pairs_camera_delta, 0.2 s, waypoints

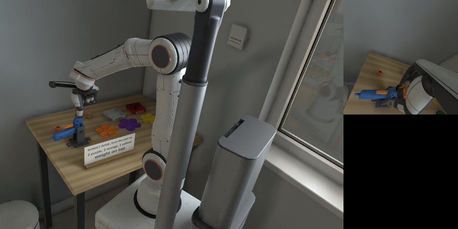R -408 0 1275, -16 85 51, -25 -53 81, 1, tips 25 51 154, 26 82 156, 9 64 89, -14 60 80, -31 59 72. Base. Camera 859, 16 -85 -50

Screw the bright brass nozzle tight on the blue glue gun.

position x=+0 y=+1 z=+0 rotation rx=-3.2 ry=+17.3 rz=+10.3 grip=-1 thumb thumb_x=+2 thumb_y=+14 thumb_z=-7 index index_x=+3 index_y=-14 index_z=-8 middle middle_x=+0 middle_y=-1 middle_z=+0 ring ring_x=+0 ring_y=+0 ring_z=+0 little little_x=+1 little_y=+0 little_z=+0 | base forward=+0 left=+0 turn_left=+0.0
